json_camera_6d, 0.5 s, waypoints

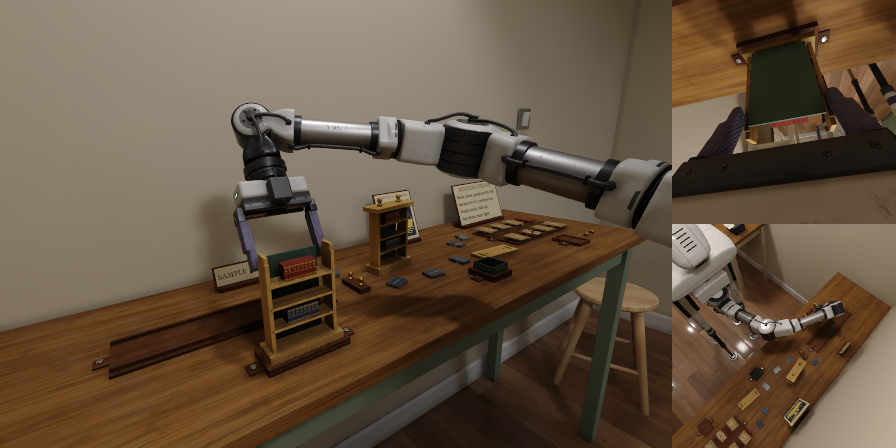R -74 48 513, 29 94 -20, 85 -15 51, 100. Base. Camera 1142, -4 -97 -25
{"arm": {"position": [-0.074, 0.048, 0.513], "rotation": [-0.448, 0.314, 0.837, 0.846, -0.154, 0.510], "gripper": 0.100}, "base": [0.000, 0.000, 0.000]}

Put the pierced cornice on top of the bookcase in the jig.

{"arm": {"position": [-0.039, -0.009, 0.550], "rotation": [-0.587, 0.219, 0.780, 0.761, -0.181, 0.623], "gripper": 0.064}, "base": [0.000, 0.000, 0.000]}
